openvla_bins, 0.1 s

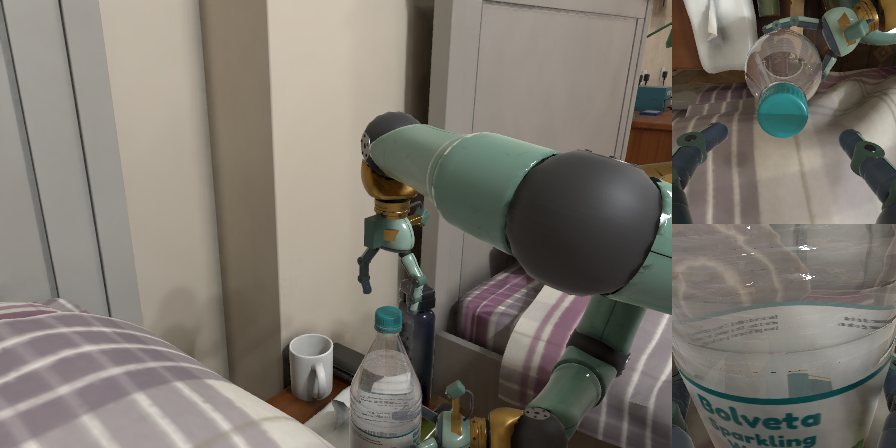R 67 253 649, -97 1 23, 22 -32 92, 83, tips 0 -46 96, 0 48 96. L 60 81 591, 0 95 32, 69 23 -68, 55, tips 0 33 96, 0 -33 97. Camera 605, 0 -95 -32

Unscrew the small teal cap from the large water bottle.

128 128 128 128 128 128 196 128 143 125 128 107 118 128 128 128 128 128 128 170 128 128 128 128 128 128
